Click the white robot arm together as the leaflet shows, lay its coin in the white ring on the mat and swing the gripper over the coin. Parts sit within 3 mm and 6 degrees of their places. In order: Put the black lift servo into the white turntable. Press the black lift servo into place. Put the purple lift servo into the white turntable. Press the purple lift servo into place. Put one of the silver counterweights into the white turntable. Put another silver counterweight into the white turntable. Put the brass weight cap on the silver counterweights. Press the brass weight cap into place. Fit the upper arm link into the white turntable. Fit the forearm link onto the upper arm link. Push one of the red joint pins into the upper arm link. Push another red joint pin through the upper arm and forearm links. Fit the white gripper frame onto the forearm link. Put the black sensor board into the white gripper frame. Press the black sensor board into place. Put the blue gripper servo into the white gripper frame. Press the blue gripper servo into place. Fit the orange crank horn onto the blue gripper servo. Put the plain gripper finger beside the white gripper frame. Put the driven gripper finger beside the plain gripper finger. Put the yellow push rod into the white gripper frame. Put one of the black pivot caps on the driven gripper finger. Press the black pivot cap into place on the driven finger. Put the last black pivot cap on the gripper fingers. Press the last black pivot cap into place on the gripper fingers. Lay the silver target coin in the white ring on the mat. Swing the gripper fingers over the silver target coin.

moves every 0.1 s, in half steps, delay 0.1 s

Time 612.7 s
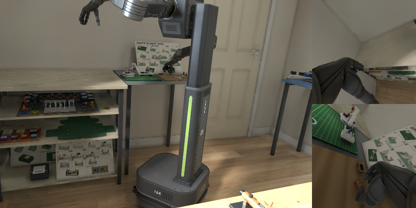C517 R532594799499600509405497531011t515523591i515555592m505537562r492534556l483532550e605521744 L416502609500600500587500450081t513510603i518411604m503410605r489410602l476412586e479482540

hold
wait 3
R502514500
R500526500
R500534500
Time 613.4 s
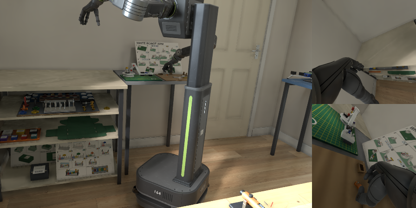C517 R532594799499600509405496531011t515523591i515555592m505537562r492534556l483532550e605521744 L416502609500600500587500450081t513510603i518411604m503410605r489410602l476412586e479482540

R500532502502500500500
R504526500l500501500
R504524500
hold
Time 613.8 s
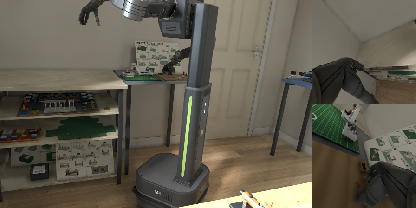C517 R531597799500599511405497531011t515523591i515555592m505537562r492534556l482532550e603523744 L416502608500600500587500450081t513510603i518411604m503410605r489410602l476412586e479482540

hold
hold
hold
R510508499491500507500
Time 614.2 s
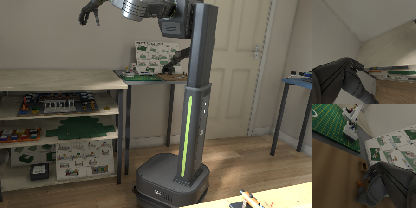C517 R531598799502599513405498531011t514523591i515555592m505537562r492534556l482533550e602523744 L416502608500600500587500450081t513510603i518411604m503410605r489410602l476412586e479482540

R512500499489500509500
R512494499487500509500
R512490501489500509500
R512492501
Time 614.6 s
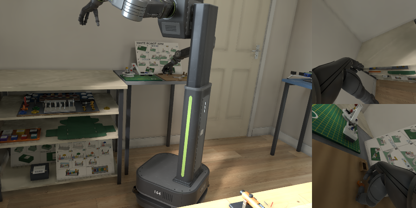C517 R531597799501599511405498530011t514523591i515555592m505537562r492534556l482533550e603522744 L415502608500600500587500450081t513510603i518411604m503410605r489410602l476412586e479482540

hold
hold
R504502498495500506500l500499500
hold
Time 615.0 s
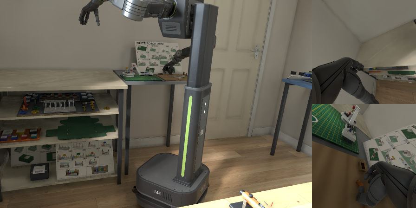C517 R532596799499600508405497530011t514523591i515555592m505537562r492534556l482533550e604521745 L416502609500600500587500450081t513510603i518411604m503410605r489410602l476412586e479482540

hold
hold
hold
R504492498500502500500
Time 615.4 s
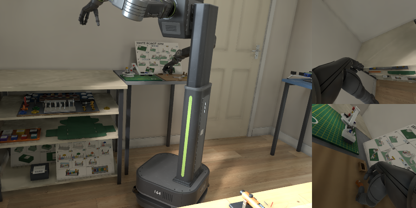C517 R532596799498600507405496530011t514523591i515555592m505537562r492534556l482533550e604521745 L416502609500600500587500450081t513510603i518411604m503410605r489410602l476412586e479482540

R502484498502502498500
R500484498504502498500
R498490500
hold
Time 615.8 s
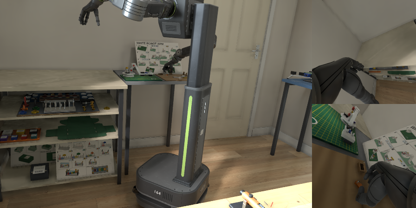C517 R532594799500600509405497531011t514523591i515555592m505537562r492534556l482533550e605520745 L416502609500600500587500450081t513510603i518411604m503410605r489410602l476412586e479482540

hold
hold
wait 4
R500512500
R500526500
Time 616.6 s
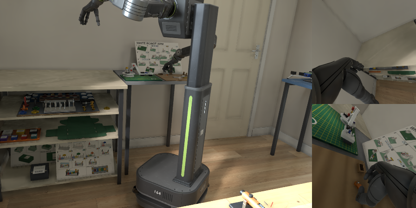C517 R532594799499600509405497531011t514523591i515555592m505537562r492534556l482533550e605520745 L416502609500600500587500450081t513510603i518411604m503410605r489410602l476412586e479482540

R500534500
R498532500
R502526498
hold
